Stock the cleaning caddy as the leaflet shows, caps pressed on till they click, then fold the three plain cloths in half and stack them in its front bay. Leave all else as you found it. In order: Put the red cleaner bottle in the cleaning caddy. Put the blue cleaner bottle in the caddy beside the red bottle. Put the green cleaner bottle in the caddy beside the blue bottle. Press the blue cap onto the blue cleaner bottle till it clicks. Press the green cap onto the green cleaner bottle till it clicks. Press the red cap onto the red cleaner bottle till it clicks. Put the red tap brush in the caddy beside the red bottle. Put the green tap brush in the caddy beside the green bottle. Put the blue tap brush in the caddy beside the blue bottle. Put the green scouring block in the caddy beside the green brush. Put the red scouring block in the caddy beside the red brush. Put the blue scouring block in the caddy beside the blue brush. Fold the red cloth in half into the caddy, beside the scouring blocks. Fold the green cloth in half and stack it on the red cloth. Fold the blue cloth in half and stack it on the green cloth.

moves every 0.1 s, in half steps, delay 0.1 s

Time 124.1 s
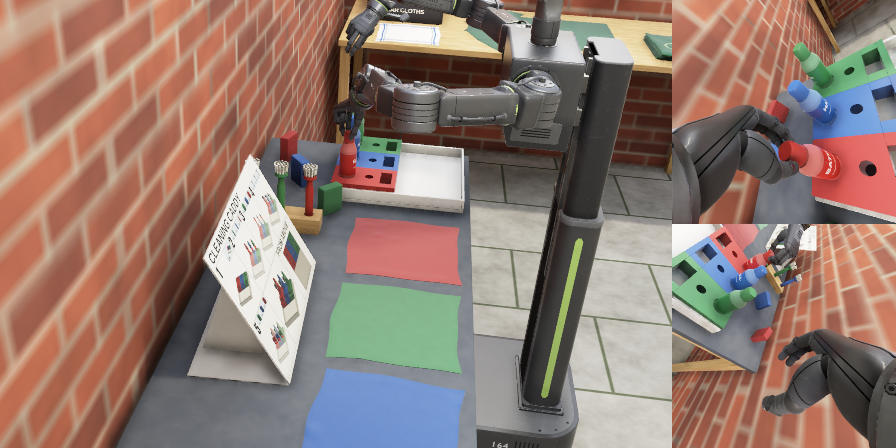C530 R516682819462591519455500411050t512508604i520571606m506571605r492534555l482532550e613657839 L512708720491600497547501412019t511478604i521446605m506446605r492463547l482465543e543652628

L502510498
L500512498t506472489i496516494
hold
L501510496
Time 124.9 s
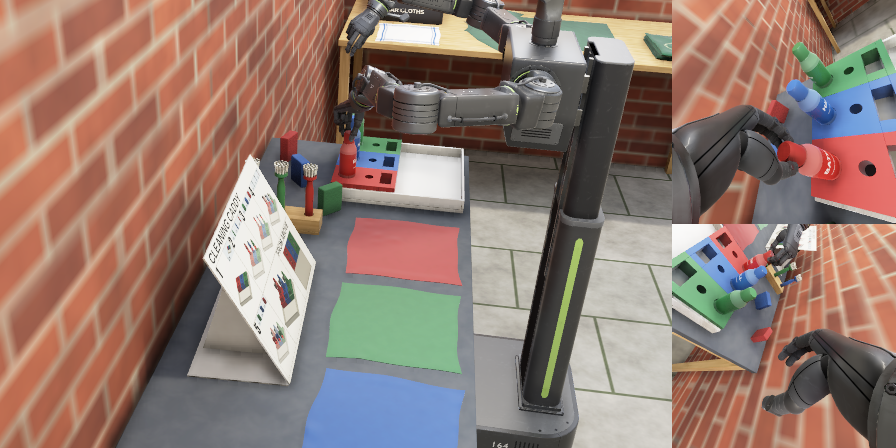C530 R517682819462591519455500411050t512508604i520570606m506571605r492534555l482532550e613657839 L512708720491600497547502412019t510478604i520446605m505446605r492463547l482465543e543653628

L501512496
hold
hold
L500500498
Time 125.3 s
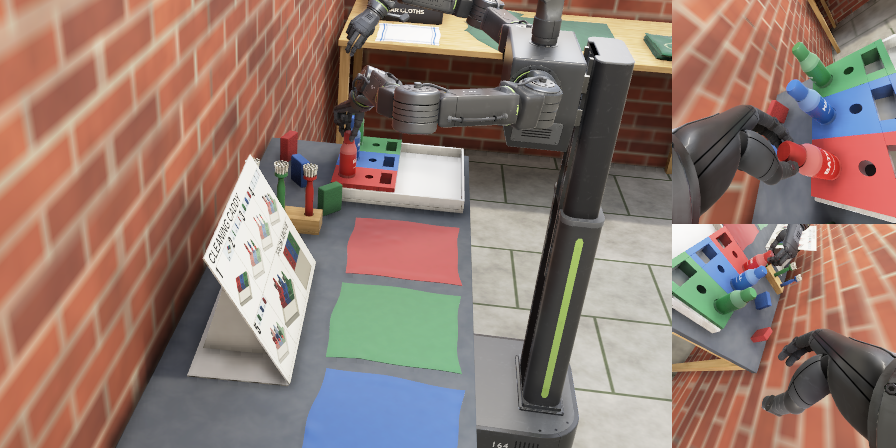C530 R517682819462591519455500411050t512508604i520570606m506571605r492534555l482532550e613657839 L512708720491600497547502412019t511478604i520446605m504446605r492463547l482465543e543653628

Lt508471488
L500496498
L500492498
L503492497
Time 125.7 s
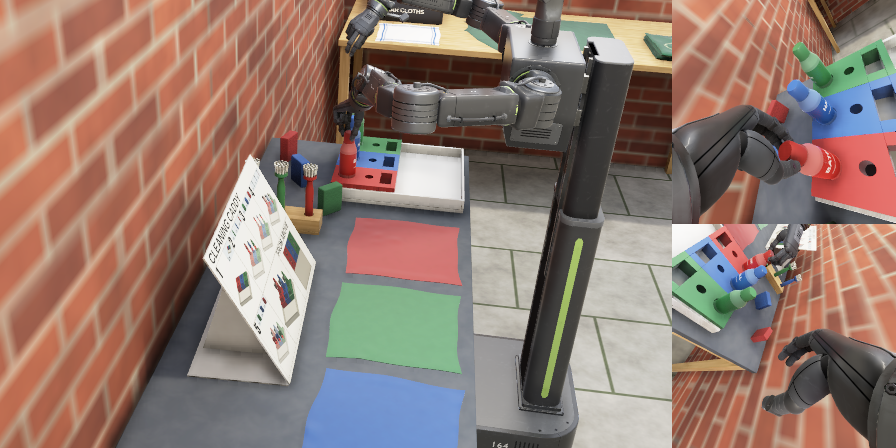C530 R516683819462591519455500411050t512508604i520571606m506571605r492534555l482532550e613657839 L512708720491600497547501412019t514478604i520445605m504447605r492463547l482465543e543653628

Lt504474490i498516494m500510496
Lt501479494i498514496m501506498
hold
Lt499479493
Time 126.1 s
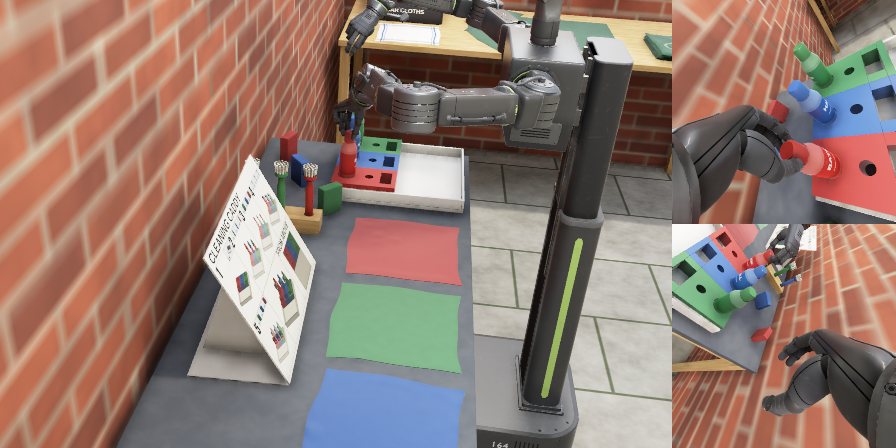C530 R516682819462591519455500411050t512508604i520570606m506571605r492534555l482532550e613657839 L512707720491600497547501412020t517478604i520444605m505447605r492463547l482465543e543652628

Lm500507497
hold
Lt499479493
hold
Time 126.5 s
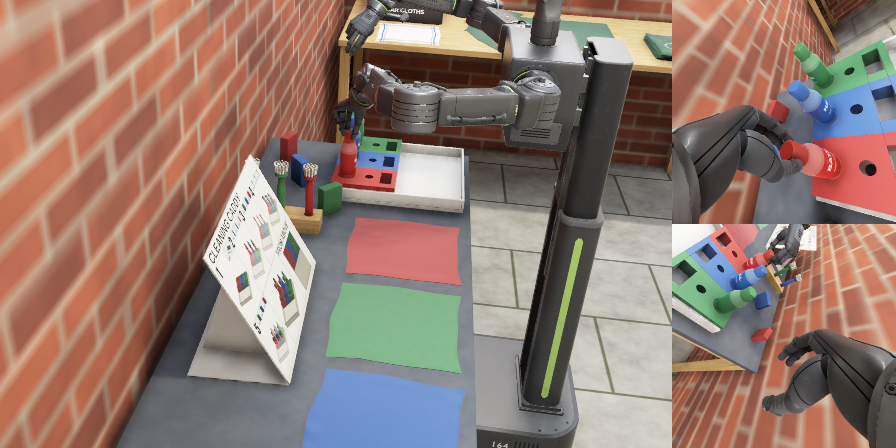C530 R516682819462591519455500411050t512508604i520570606m506571605r492534555l482532550e613657839 L512707720491600497547501412020t516478604i519444606m505447605r492463547l482465543e543652628

Lt499478492m500508496
Lt500475491i498516495m500510496
Lt500478492i498514495m500509496
Lt500479493
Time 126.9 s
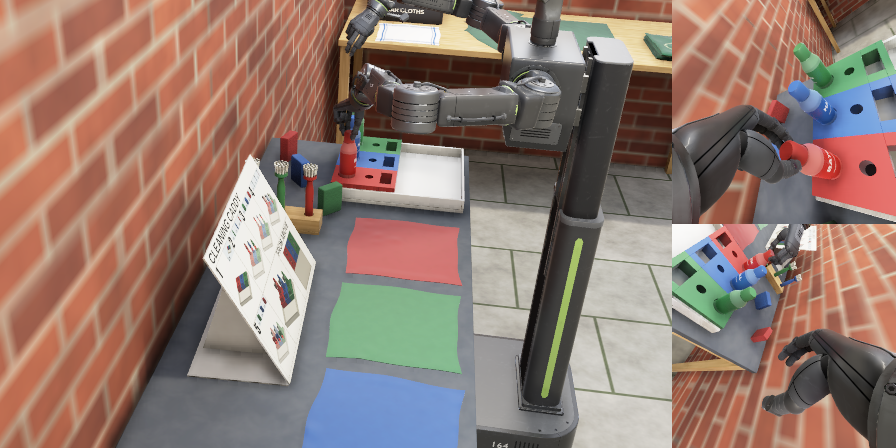C530 R516682819462591519455500411050t512508604i520571606m506571605r492534555l482532550e613657839 L512707720491600497547501412020t514478604i519445606m506446605r492463547l482465543e543652628

Lm499508496
L502500498m499508497
L502502498i499513496
hold
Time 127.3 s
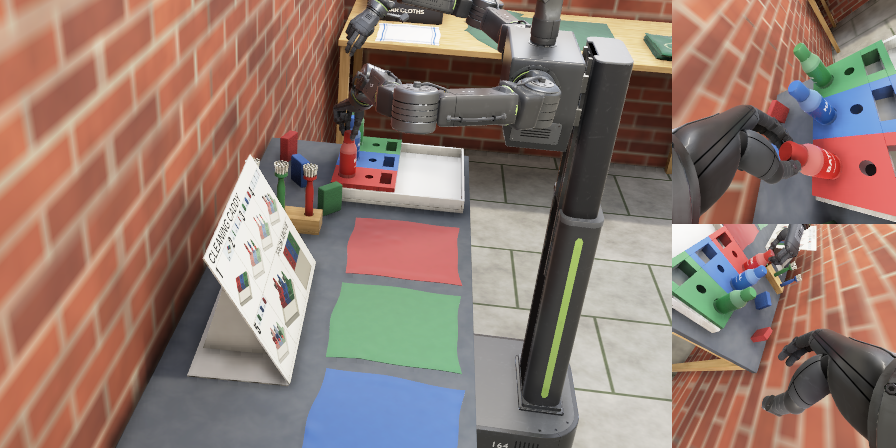C530 R516682819462591519455500411050t512508604i520571606m506571605r492534555l482532550e613657839 L512708720491600497547501412020t513478604i519445605m505446605r492463547l482465543e543652628

Lt501476492i499514495m500510496
Lt501477492i498514495
Lt501479493i498513495m500509496
hold
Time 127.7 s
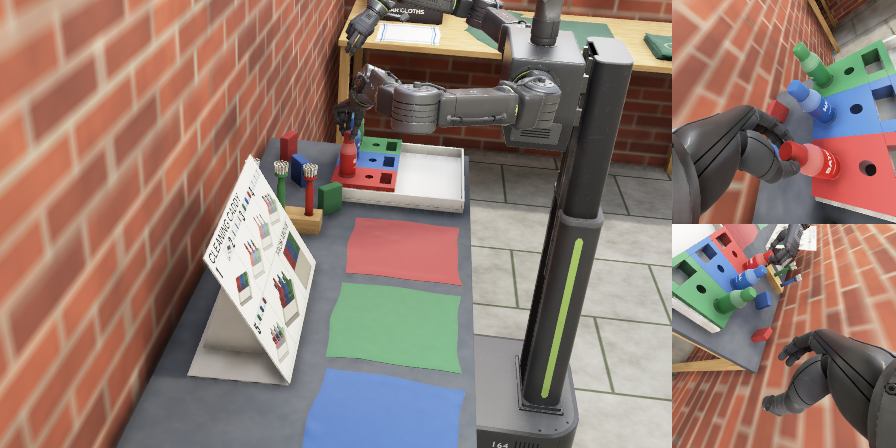C530 R516682819462591519455500411050t512508604i520571606m506571605r492534555l482532550e613657839 L512708720491600497547501412020t512478604i520445605m506446605r492463547l482465543e543653628

Lt502479493m499509497
Lt502483495i498510497m499507498
Lt501493499i499504499m500503499
Lt500501500i500499500m501500500
Lt500501500i500499500m501499500
Lt500501500i500498500m500498500
Lt500502500i500498500m500497500
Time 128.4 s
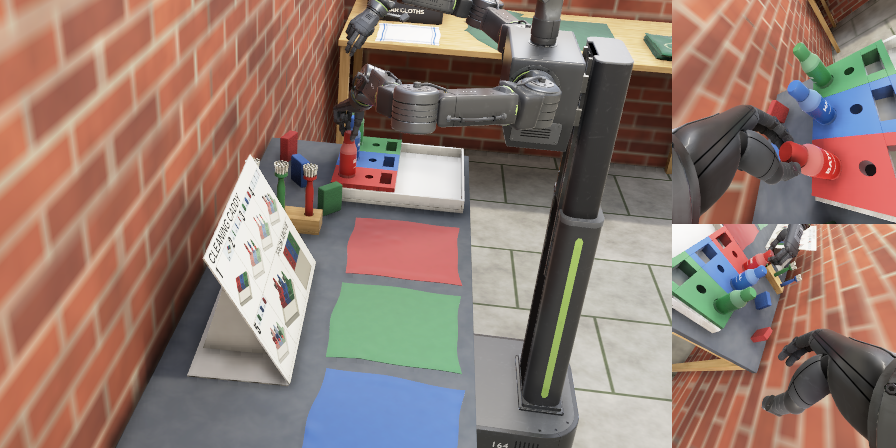C530 R516682819462591519455500411050t512508604i520571606m506571605r492534555l482532550e613657839 L512708720491600497547501412024t512481605i520443605m506444606r492463547l482465543e543653628

Lt500504500i500495500m500494500r500500501l500500501
Lt500509500i500490500m500488500r500502503l500502502
Lt500511500i500488500m500487500r500501503l501503503
Lt501508500r500501504l500501503
Lr500501503l500500502
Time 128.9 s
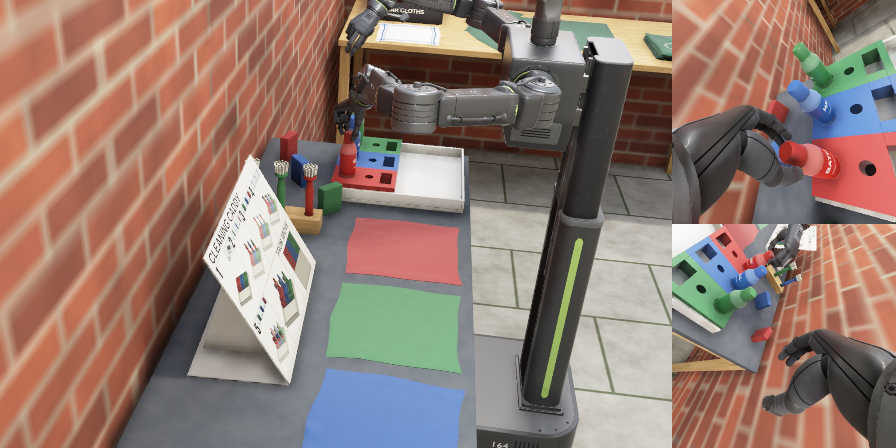C530 R516682819462591519455500411050t512508604i520571606m506571605r492534555l482532550e613657839 L512708720491600497547501412042t512488605i520434605m506433606r492465549l482466545e543653628

Lr500502503l500500502
Lr500502503
hold
Lr500500502l500500501
Ll500500501
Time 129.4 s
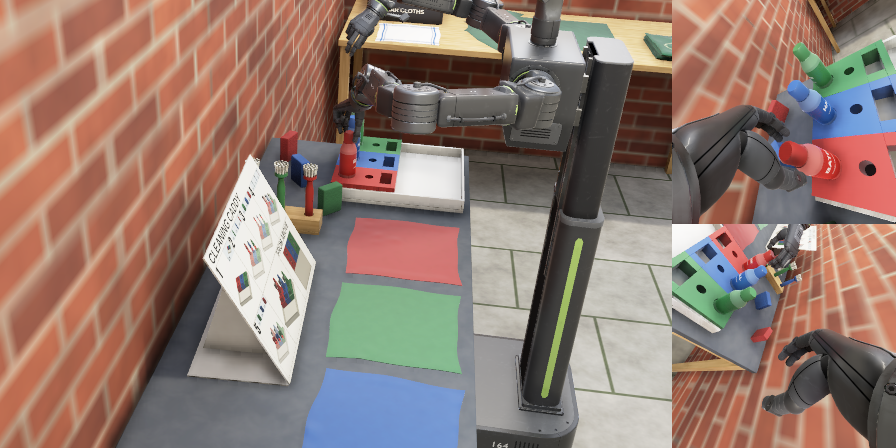C530 R516682819462591519455500411050t512508604i520570606m506571605r492534555l482532550e613657839 L512708720491600497547501412050t513492605i520430605m506429606r492467554l482467548e543653628

Ll500500501
Lr500499501l501500501
Ll501500501
hold
L502486498l500500501
L502470498
L501448496
L502432492
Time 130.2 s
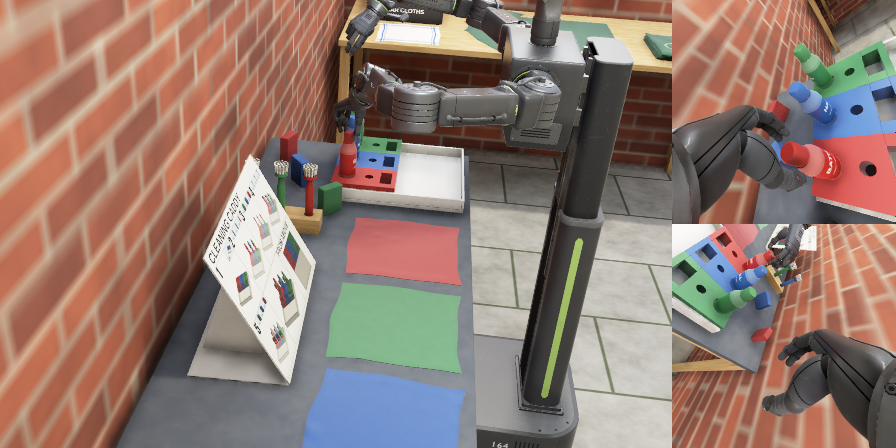C530 R516682819462591519455500411050t512508604i520571606m506571605r492534555l482532550e613657839 L512706720491600497547501412050t513492605i520430605m506429606r492466555l482467550e543652628

L502432480499502504500
L501440467496502509500
L501462449492504517500e522478466
L498480434489504522500e528482455
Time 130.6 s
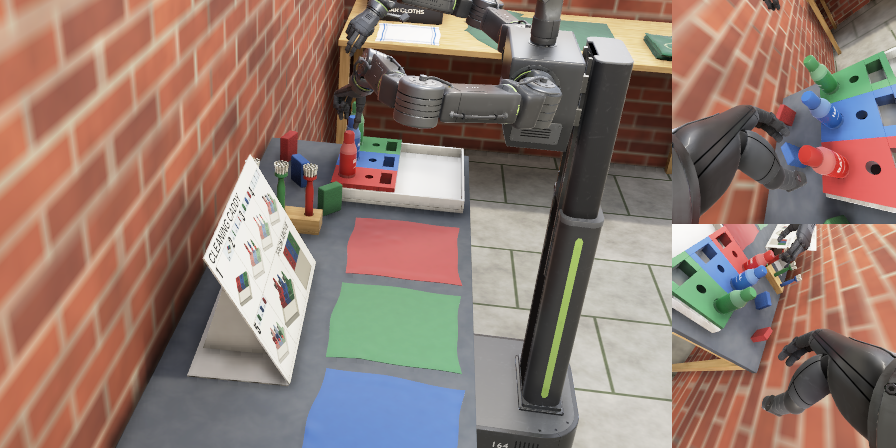C530 R516683819462591519455500411050t512508604i520571606m506571605r492534555l482532550e613657839 L512696718489599496547501412050t513492605i520430605m506429606r492466555l482467550e545648625

L498496424486504526500
L499506420486504528500
L499508418486506530500
L499510418486506530500
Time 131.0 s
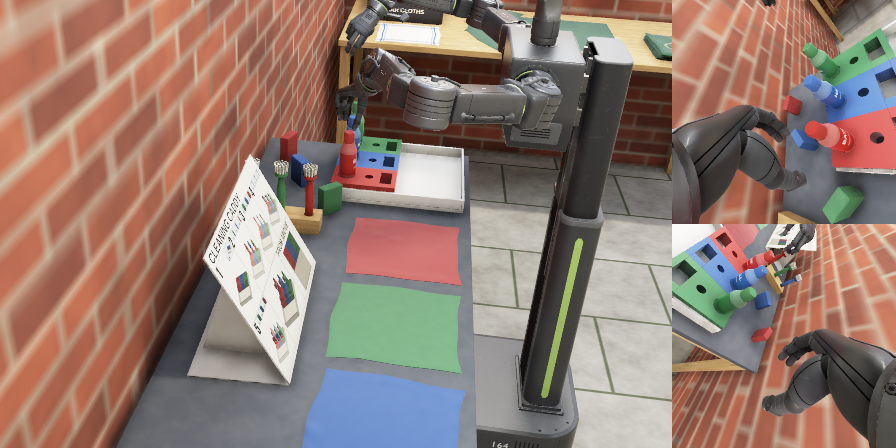C530 R516682819462591519455500411050t512508604i520570606m506571605r492534555l482532550e613657839 L511694707477597490545502410050t513492605i520430605m506429606r492466555l482467550e550646618

L499512418486506528500
L497512420486504528500
L496518423484504527500
L495522427484504529500
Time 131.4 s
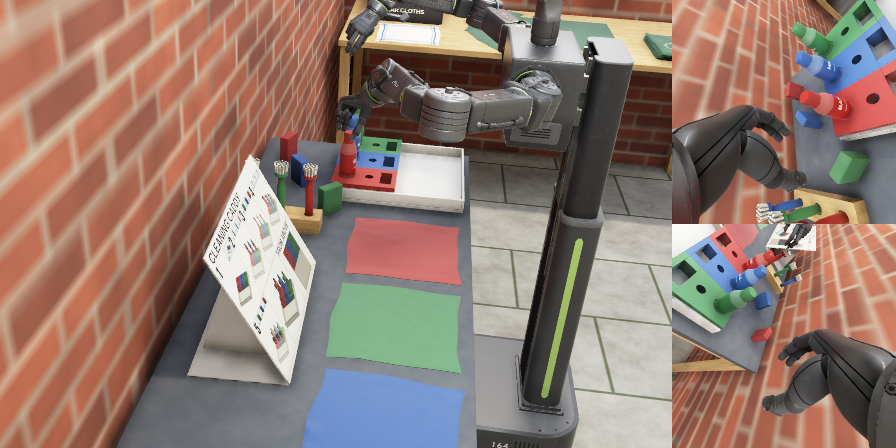C530 R516682819462591519455500411050t512508604i520570606m506571605r492534555l482532550e613657839 L510696694461591484541502409050t513492605i520430605m506429606r492466555l482467550e557648608

L493528435486504530500
L490536441486504530500
L488544448488504528500
L485550456488504528500e520528482
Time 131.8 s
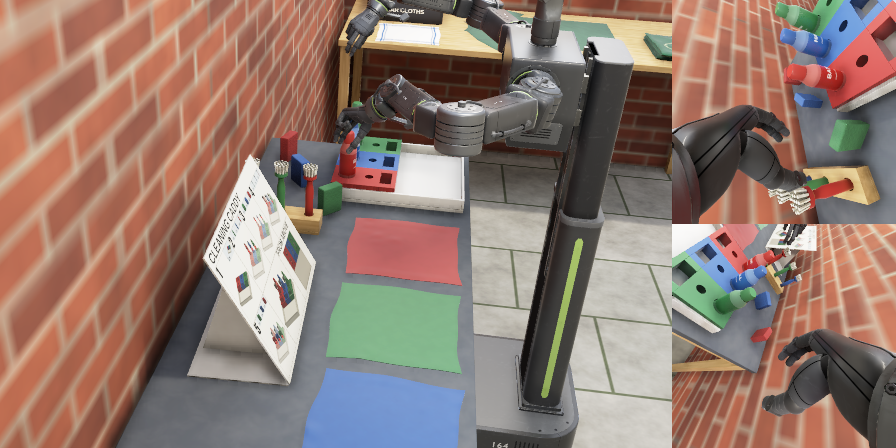C530 R516682819462591519455500411050t512508604i520570606m506571605r492534555l482532550e613657839 L508700684447582478539501408050t513492605i520430605m506429606r492466555l482467550e563653601

L483558464487504530500
L482564470487504530500
L483564474488504528500
L484560478490502527500
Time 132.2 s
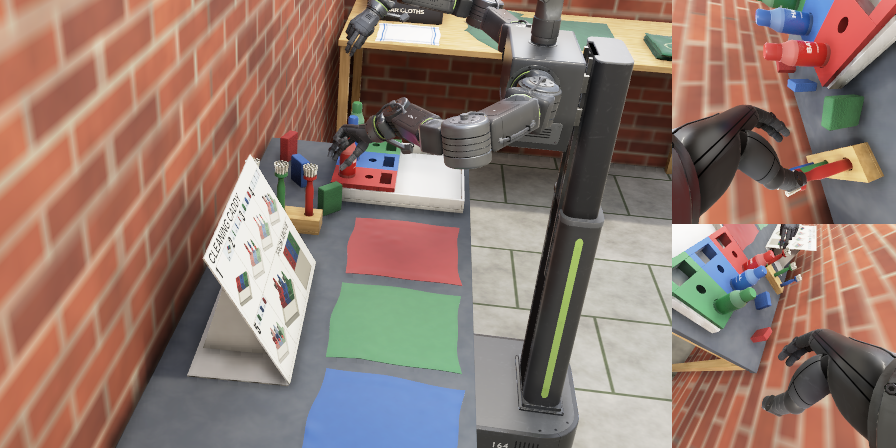C530 R516682819462591519455500411050t512508604i520570606m506571605r492534555l482532550e613657839 L505708677435571474537500407050t513492605i520430605m506429606r492466555l482467550e566658598

L487548483491502523500
L493538486494502517500
L498524491496502511500
hold
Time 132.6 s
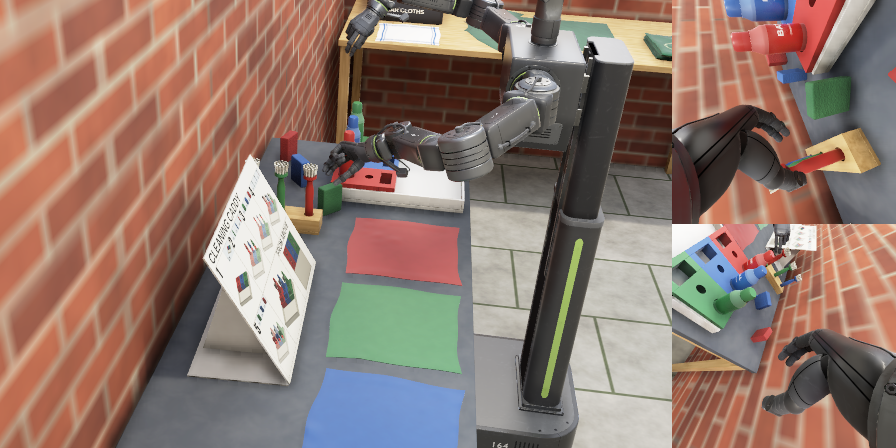C530 R516682819462591519455500411050t512508604i520570606m506571605r492534555l482532550e613657839 L502716674426561472536500407050t513492605i520430605m506429606r492466555l482467550e567663598

hold
hold
hold
hold
Lt500501500i499497500
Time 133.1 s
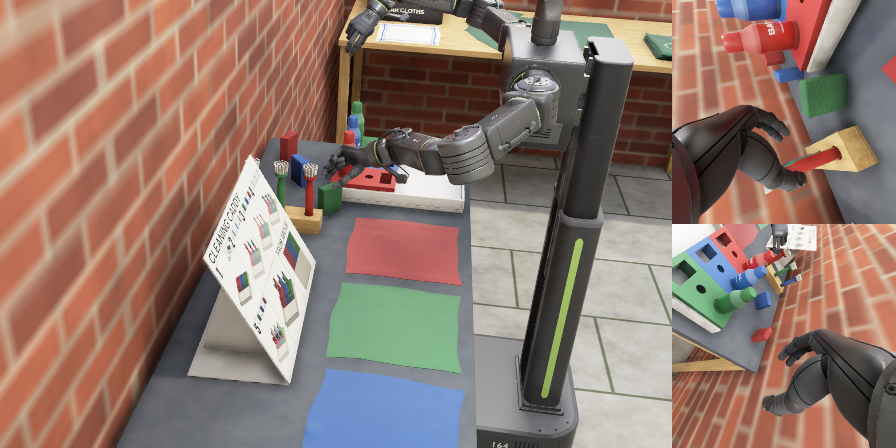C530 R516682819462591519455500411050t512508604i520570606m506571605r492534555l482532550e613657839 L502718674424559471535500406050t513492605i520430605m506429606r492466555l482467550e567665598

Lt500507500i499492501m499495500r500503508l501501503
Lt500513500i498488501m498488500r499496529l501501520
Lt500516499i498485499m498484500r497466546l498483538
Lt500513498i498489498m498486499r498446538l492454536
Ll493446517
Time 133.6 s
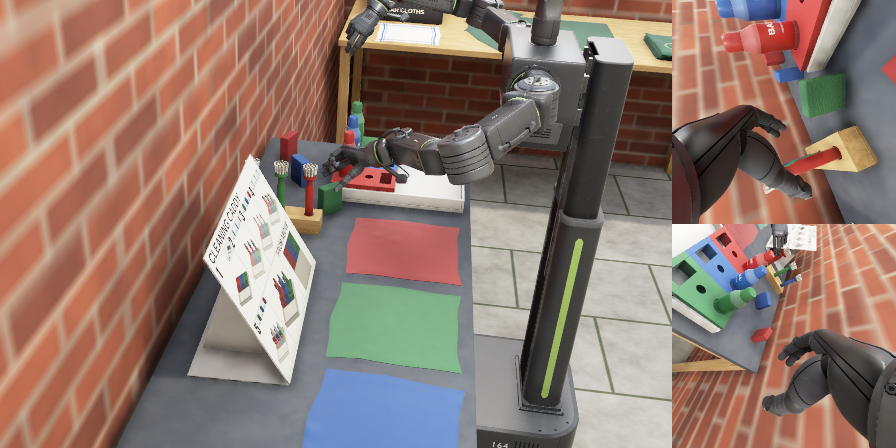C530 R516682819462591519455500411050t512508604i520570606m506571605r492534555l482532550e613657839 L502718674424559471535500406078t513506604i518415606m504416606r491453594l482463579e567665598

Lt500503499r499471502l494459499
Lm500499500r500488498l500484495
Lr500494499
Ll501498499
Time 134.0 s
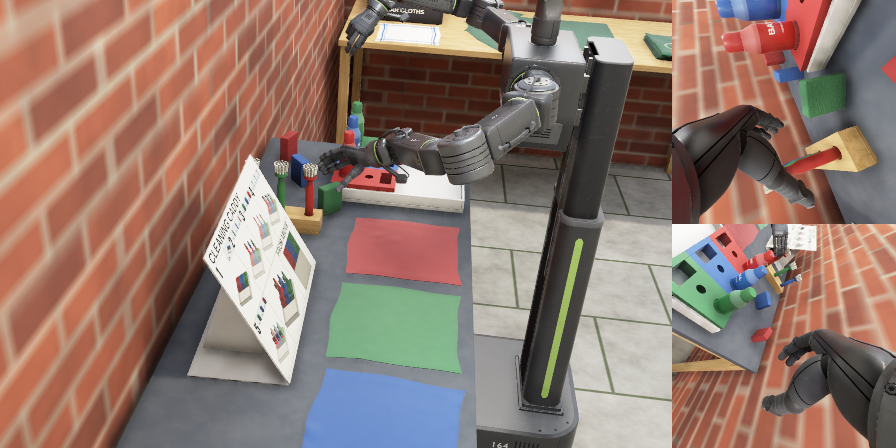C530 R516682819462591519455500411050t512508604i520571606m506571605r492534555l482532550e613657839 L502718674424559471535500406081t513511603i518411604m503410605r489412603l475414587e567665598

hold
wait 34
L500498498t500498501i500503501m500501500
L495502497t500489501i500509501m500506500r500506500l501504502
L489504496t500483501i500514501m500512500r500512500l501509504
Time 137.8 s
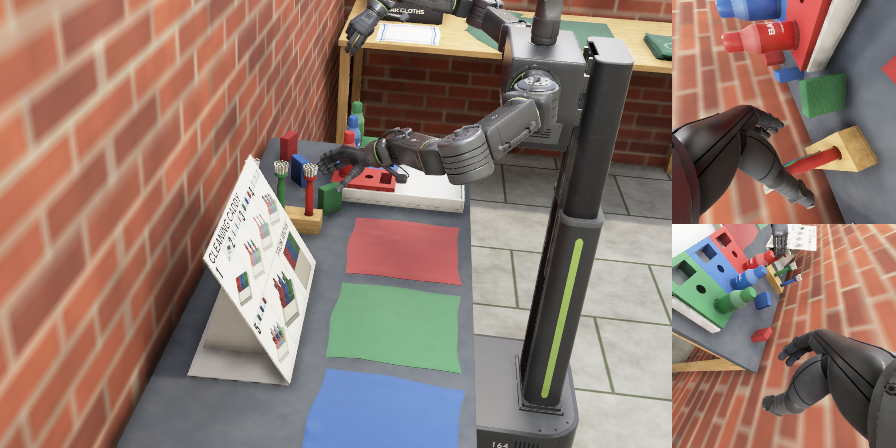C530 R516682819462591519455500411050t512508604i520571606m506571605r492534555l482532550e613657839 L502718674424559471535500406081t513510603i517412605m503411605r489410602l476412586e567665598

L481508492t500488501i500513500m500512500
L475512491i500504500m500511500r500511500l500506503
L471514490i500503500m500505500r500504500l500505502
L470514489t500499498i500502500m500504500r500504500
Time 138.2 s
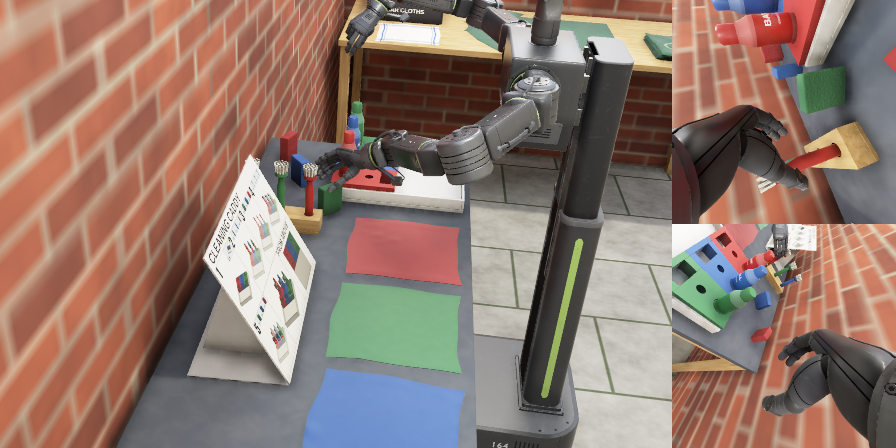C530 R516682819462591519455500411050t512508604i520571606m506571605r492534555l482532550e613657839 L499720673424559471535500407058t513496606i517425605m503425605r489424602l477421590e566665599

L470514489t500503500i500505500r500502500
L471514490t500501500i500501500
L472514488t500500499
L474512488t500492500i500502500m500501500
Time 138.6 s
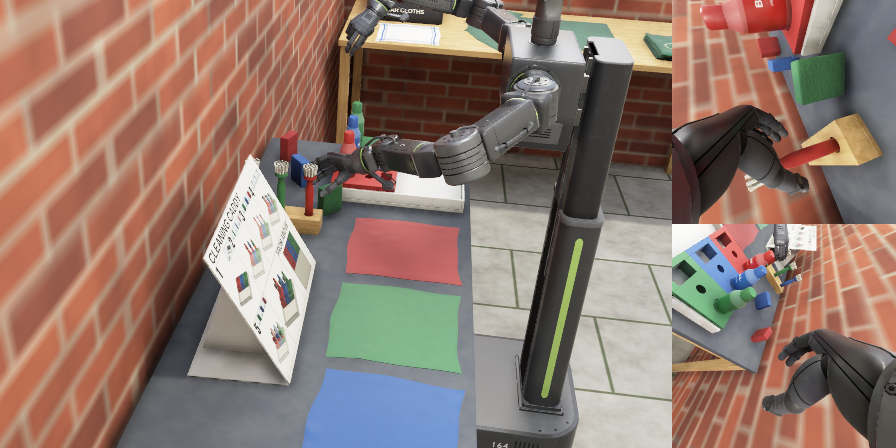C530 R516682819462591519455500411050t512508604i520570606m506571605r492534555l482532550e613657839 L494722671424559471535500406057t513497605i517428605m503427605r490427602l477425591e565666600

L479510492t500486500i500506500m500503500
L485508493t500499500i500499500m500501500
Lm500499500
Li500496500
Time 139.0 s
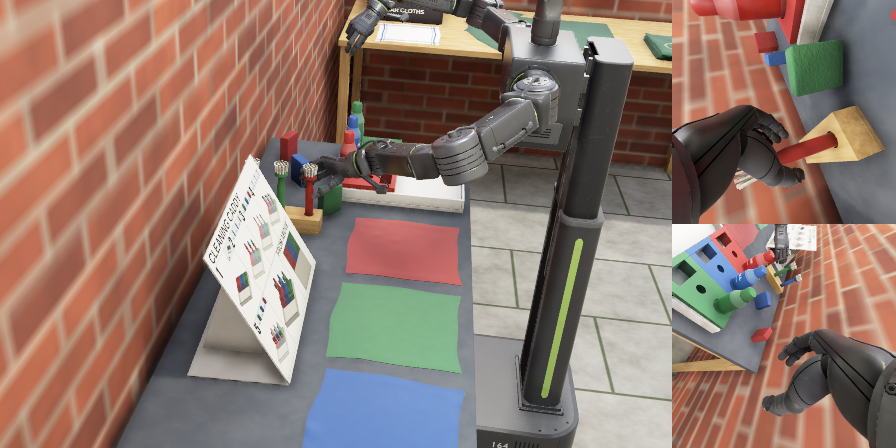C530 R516682819462591519455500411050t512508604i520571606m506571605r492534555l482532550e613657839 L490724670424559471535500406047t513489605i517430605m503429605r490427602l477425591e564666600

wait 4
L502498500
hold
hold
L502500500t502487500i501506500m500505500
Lt500490501i502503501m499503501
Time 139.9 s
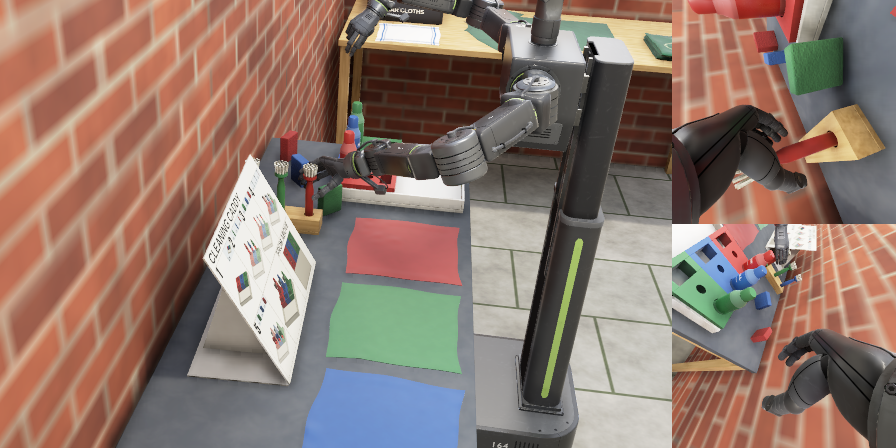C530 R516682819462591519455500411050t512508604i520570606m506571605r492534555l482532550e613657839 L490724670424559471535500406054t513494605i517428605m503427605r490427602l477425591e564666600

Lt500489500i502503501m499503501
Lt500490500i501503501m499503501
Lt501490500m500504501
Lt502490499i500504500m500504500
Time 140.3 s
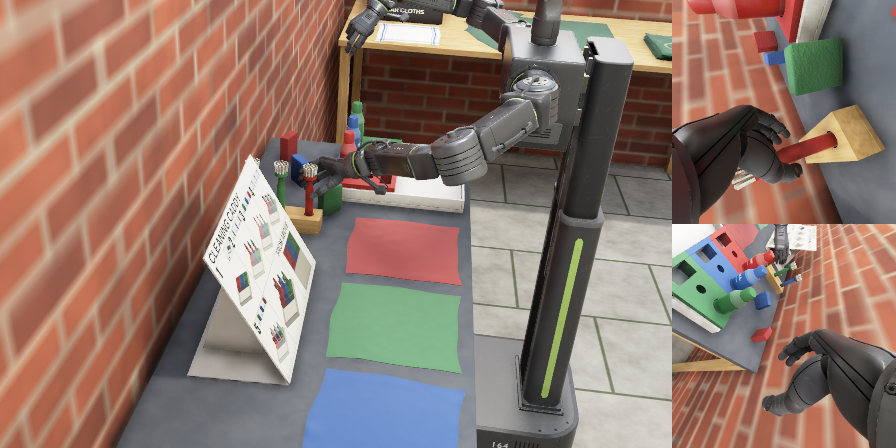C530 R516682819462591519455500411050t512508604i520570606m506571605r492534555l482532550e613657839 L490724670424559471535500406036t513480605i519432607m502432606r490427602l477425591e564667601

Lt502490499i500504500m500504500
Lt502490499i500504500m500505500
Lt501491499i500504500
Lt501489498i500504500m500505500
